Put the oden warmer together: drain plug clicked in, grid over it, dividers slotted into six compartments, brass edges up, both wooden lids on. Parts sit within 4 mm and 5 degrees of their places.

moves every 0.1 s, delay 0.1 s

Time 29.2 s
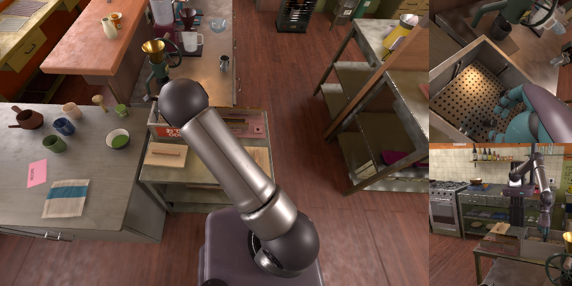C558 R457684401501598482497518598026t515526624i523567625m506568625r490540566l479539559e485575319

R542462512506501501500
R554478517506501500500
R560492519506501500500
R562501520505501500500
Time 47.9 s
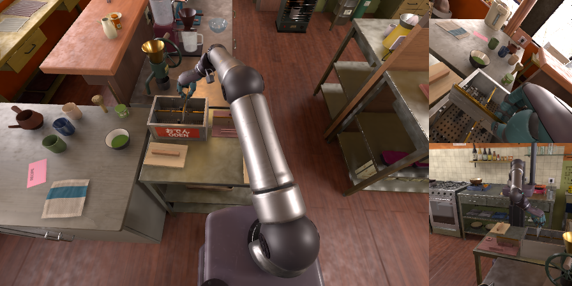C558 R468665415487599495401487495000t516540624i521554623m505552624r490540566l478539560e517585342

R499500499501499495500
R498502499502497491500
R498504499503497489500
R498505499503497490500
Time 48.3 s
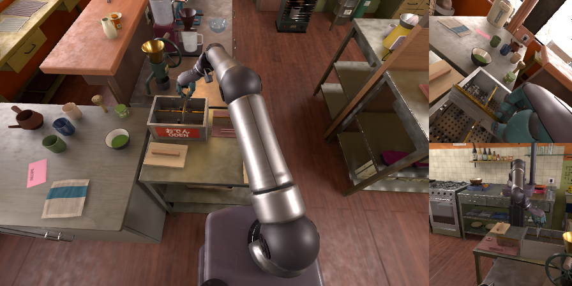C558 R467666415492600496401491494000t516540624i521554623m505552624r490540566l478539560e515585342

R499507499502498493500
R500508498501499496500
R501509497
R501509497
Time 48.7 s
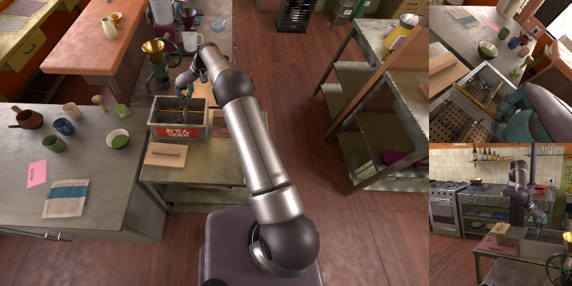C558 R467669415502600498400502491000t516540624i521554623m505552624r490540566l478539560e511587341

R501509497499500500500
R501508500498500500500
R501508501497500500500
R501509503495500501500
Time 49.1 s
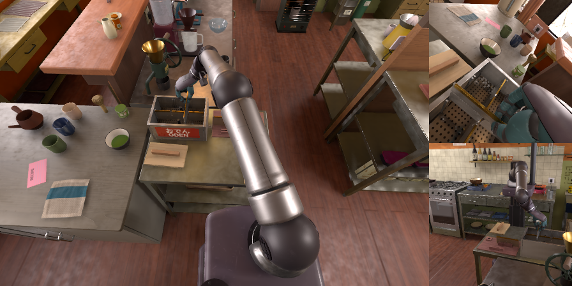C558 R467672415502600497400502491000t516540624i521554623m505552624r490540566l478539560e511591342

R501508503495500501500
R502506501496500501500
R502502500
R502499499499500500500
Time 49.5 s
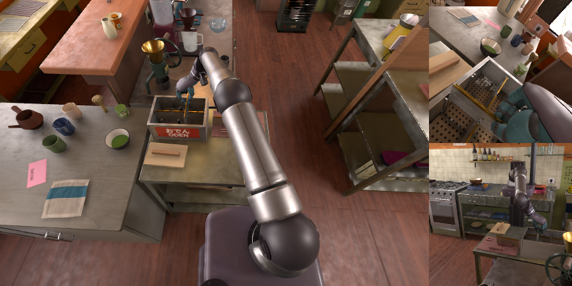C558 R467675416502600492400501491000t516540624i521554623m505552624r490540566l478539560e512597344

R501498498
hold
hold
R501503499
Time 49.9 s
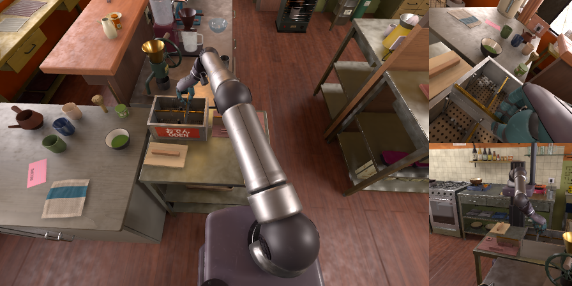C558 R467675416502600491400501491000t516540624i521554623m505552624r490540566l478539560e512598344

R501509499
R501516499
R501520498
R501522498
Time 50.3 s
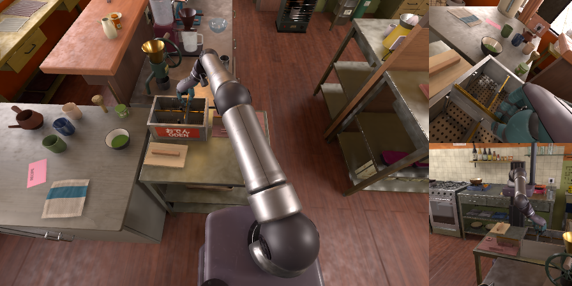C558 R467679416502600491400501490000t516540624i521554623m505552624r490540566l478539560e512601345

R501521498
R501518498
R502513499
R502507498
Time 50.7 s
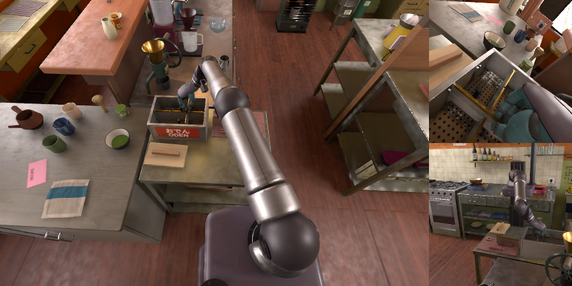C558 R467685416502600491400501491000t516540624i521554623m505552624r490540566l478539560e512605345

hold
hold
hold
hold
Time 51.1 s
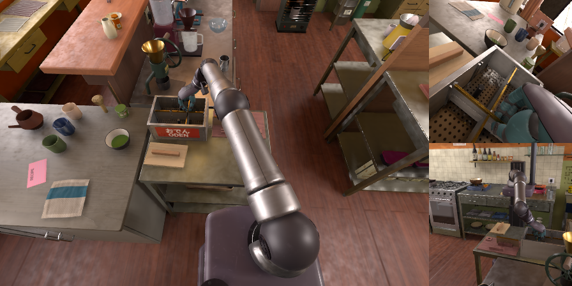C558 R467687416502600491400501490000t516540624i521554623m505552624r490540566l478539560e512607346

R501499499t501509497i500495498m499500500
Rt500503499i500498499m499500500
Rt500499500i500501500m500501500
Rt500497500i500503500m500503500
Rt500495500i500505500m500505500
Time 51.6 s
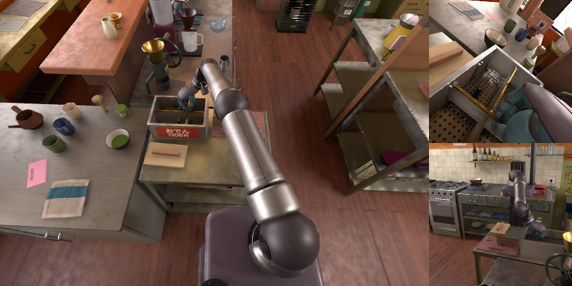C558 R467687416502600491400501491000t516539624i521555623m504553624r490540566l478539560e512607346

Rt499491500i501510502m501509501
Ri502508502m502508501
Rt499495500i502503502
Rm501503500
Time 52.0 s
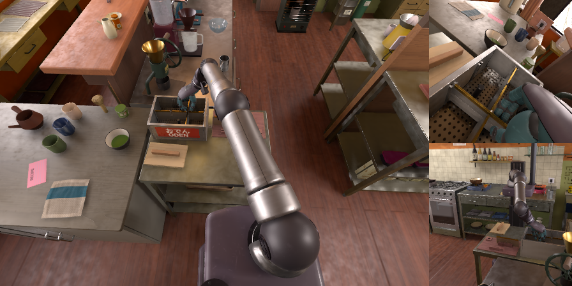C558 R467687416502600491400501491018t515530624i522565625m505562625r490540566l478539560e512607346

Ri501499500
R501498498
R501492498e504496501
R501484498i500501500
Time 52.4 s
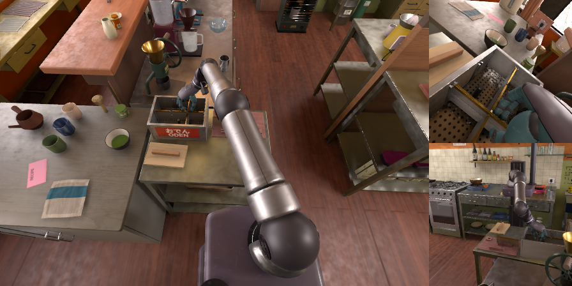C558 R467687416502600491400501491019t515530624i524563625m506564625r490540566l478539560e512607346

R503475499501505500500
R507471498501510500500
R515472497501517500500
R524478495501521500500
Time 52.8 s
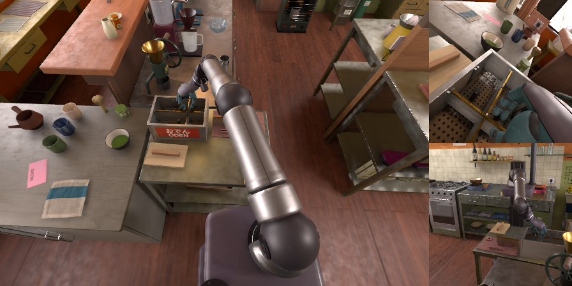C558 R467681416501600492400501495020t515530624i524564625m506564625r490540566l478539560e513599345

R527486495502523500500
R525492495502523499500
R522495496502523499500
R521497496502524499500
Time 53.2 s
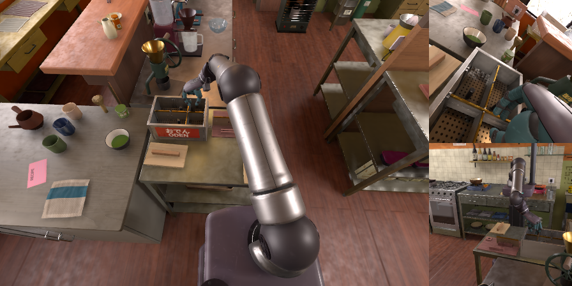C558 R475676415499600493402501520020t515530624i524564625m506564625r490540566l478539560e515581340

R523498496502524500500
R524498495502524500500
R526499495502524500500e508478489
R528500495501524499500
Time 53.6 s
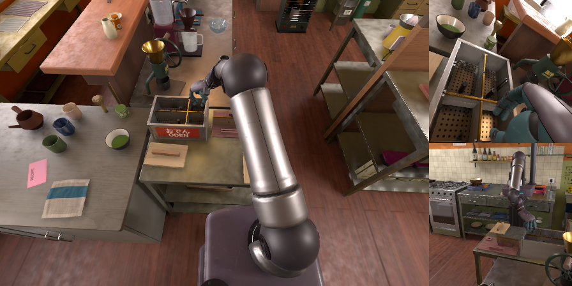C558 R482675414498600496411500547020t515530624i524564625m506564625r490540566l478539560e516572336

R530501495501524499500
R531501495502523499500
R532501495502523500500
R532501494502523500500
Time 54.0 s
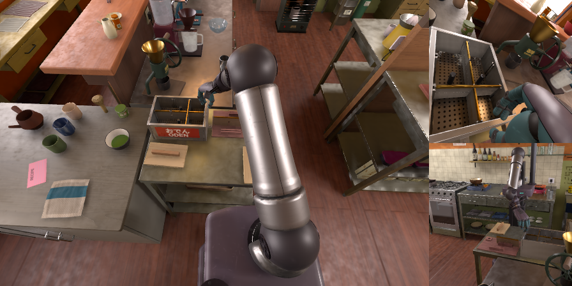C558 R491675413498600498428500569020t515530624i524564625m506564625r490540566l478539560e518565332

R532502494501524500500
R531502495502524499500
R532503495502524499500
R532502495502523499500e518491497
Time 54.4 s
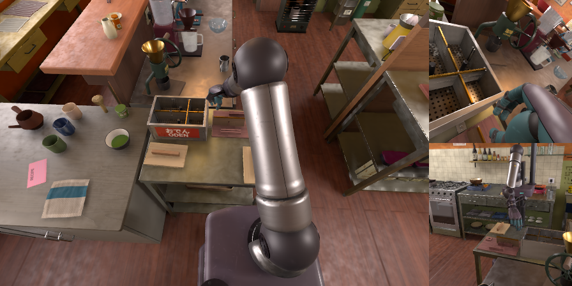C558 R502676412497600500450498587020t515530624i524564625m506564625r490540566l478539560e521560329

R531503495502523500500e514493497
R529503495501524500500e495497496
R526505494501524500500e470502494
R523507494501523499500e455508493
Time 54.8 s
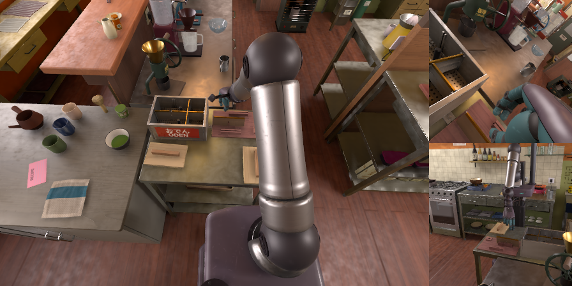C558 R512677411498600503475496597020t515530624i524564625m506564625r490540566l478539560e525558328

R522510495502520499500e455513496
R523514497502516499500e462518500
R520516498501510500500e472520504
R514518498e480520506
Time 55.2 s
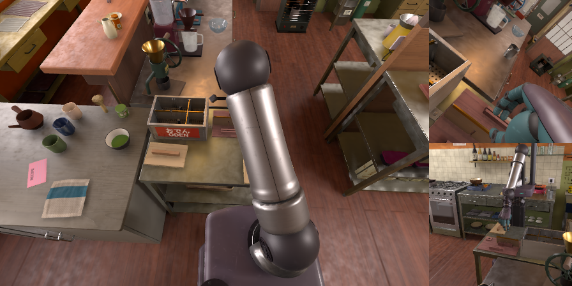C558 R520680410500600505499495600020t515530624i524564625m506564625r490540566l478539560e511561326

R507513498500502500500e488514505
Re494507503
hold
R501499499
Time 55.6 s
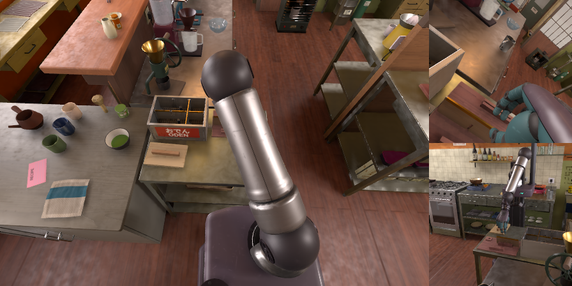C558 R523685409500600505504495600020t515530624i524564625m506564625r490540566l478539560e506566328

hold
hold
R501507501500499500500
R501515503
R501526504500498500500
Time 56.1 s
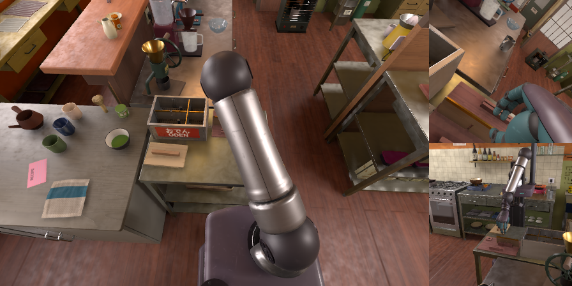C558 R523686410500600505504495600020t515530624i524564625m506564625r490540566l478539560e506566328

R501530505
R500530502
R501525501
R501515499
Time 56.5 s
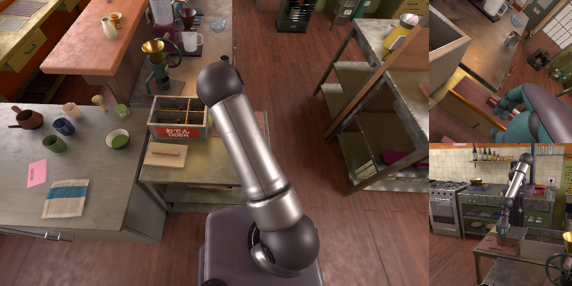C558 R523696411500600505502495600020t515530624i524564625m506564625r490540566l478539560e503575332

R501507499
hold
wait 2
Rt500506500i498494498m499497500
Ri498493498
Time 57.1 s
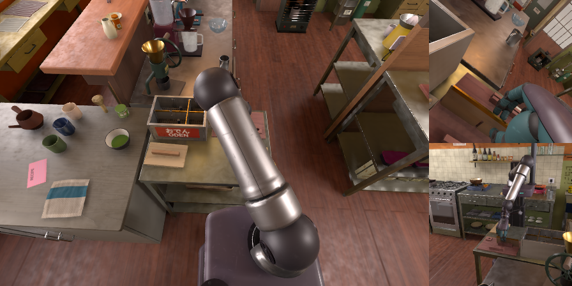C558 R523699411500600505502495600020t515530624i524564625m506564625r490540566l478539560e501579333

Rt500507500i498493498m499497501
Rt501508499i499494498m499497500
Rt502509499i499494498m499496500
Rt502508498i500494498m499496499
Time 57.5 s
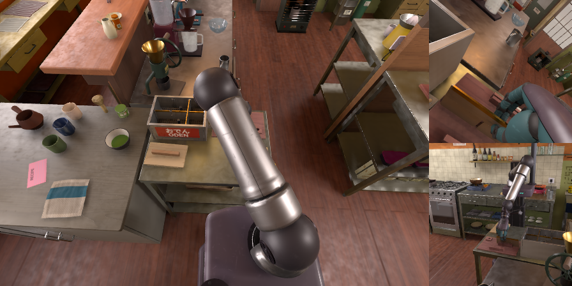C558 R523699411500600505502495600007t515537624i521557623m505561626r490540566l478539560e501579333

Rt502510498i500494498m500496500
Rt501513496m500495499
Rt501514495m500495499
Rt501515494i499494497m500495498
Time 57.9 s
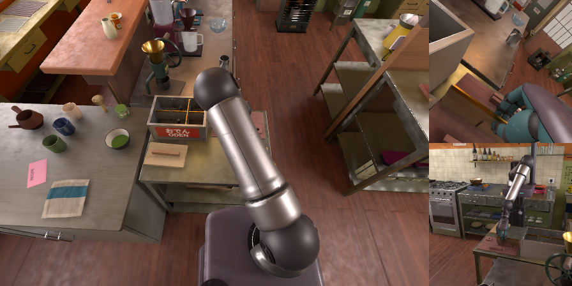C558 R523699411500600505502495600000t516541624i522556623m504556625r490540566l478539560e501579333

Rm500494497
Rt500516493
hold
hold
R501491499
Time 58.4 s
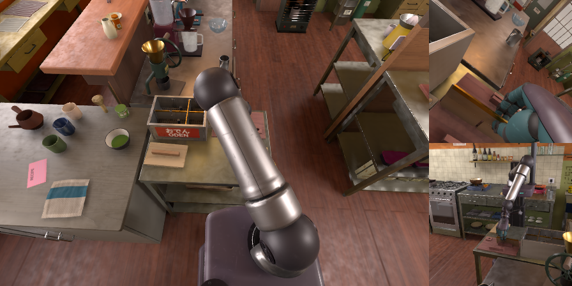C558 R523699411500600505502495600000t516542624i521556623m503555625r490540566l478539560e501579334

R501483499501499500500
R501471499501497500500
R501463499500493500500e527465492
R501455499499487501500e545456491
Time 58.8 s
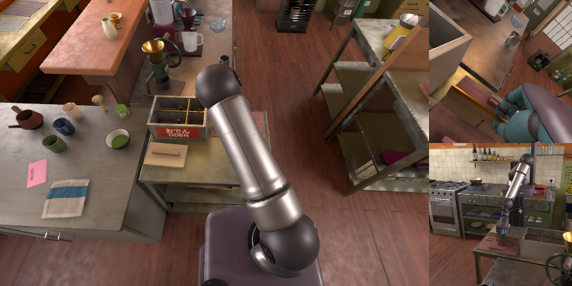C558 R523695411500600505501495600000t516542623i521556623m503555625r490540566l478539560e502575332

R502449500499481501500e558453489
R501445500499477501500e557456486
R500445500500475500500
R493452499499475500500
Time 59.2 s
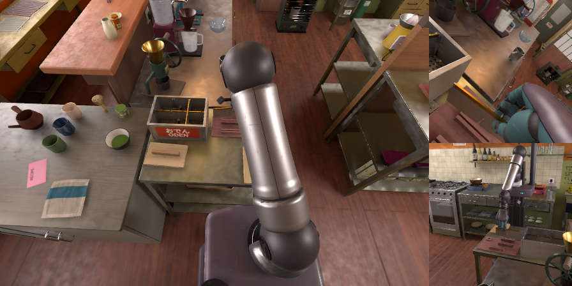C558 R523679412499600504483495598000t516543623i521556623m503555624r490540566l478539560e518560329

R485462499499475500500
R471475500498475500500
R461486501498476501500
R453493502499476501500
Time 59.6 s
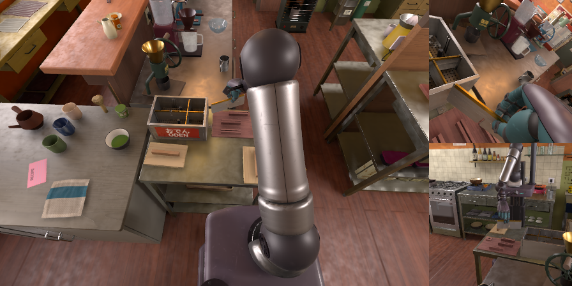C558 R518665412498600503455496589000t516543623i521556623m503555624r490540566l478539560e523554324

R449497502499476501500
R447499502499475501500
R447500502499475501500
R447500503499476501500
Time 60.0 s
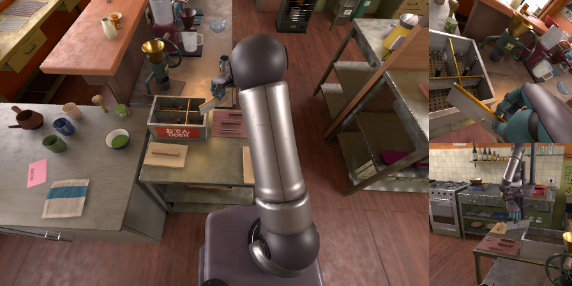C558 R499664413497600500429498570000t516543623i521556623m503555624r490540566l478539560e517559327

R447499503499476501500e488522513
R447499503499476500500
R447499502499476501500
R447499502500476501500
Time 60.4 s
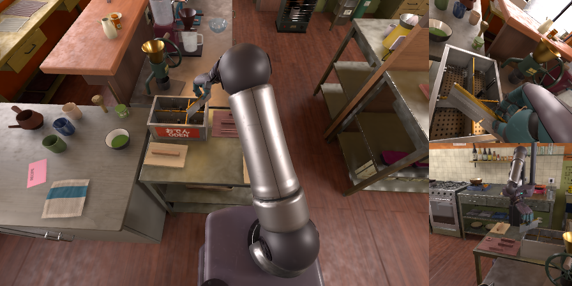C558 R483664414497600498414498550000t516543623i521556623m503555624r490540566l478539560e514565330

R446499503500475501500
R446499503500475501500
R448499503499476501500
R453499502499477501500
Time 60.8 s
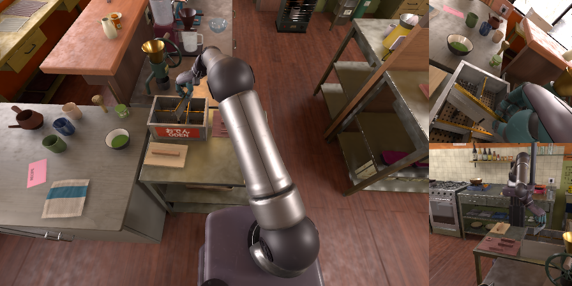C558 R465664415497600497403498524000t516543623i521556623m503555624r490540566l478539560e508576335

R460500501499479501500
R469501501500485501500
R478502500500491501500
R488501499
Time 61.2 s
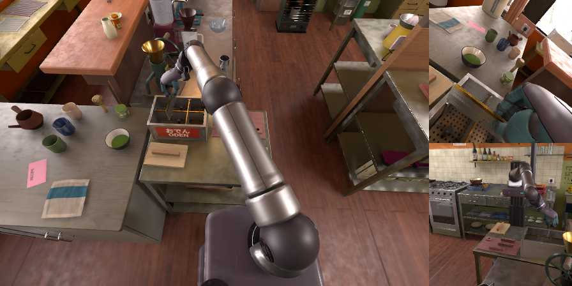C558 R449665416498600495400498498000t516543623i521556623m503555624r490540566l478539560e504596341

hold
R500498499500500500500
hold
hold
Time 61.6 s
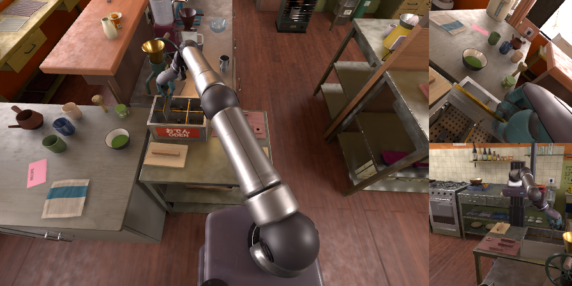C558 R447665416498600495400498495000t516543623i521556623m503555624r490540566l478539560e504599341

R502499498
R502500498501500501500
R502502497503499503500
R503505497504499504500
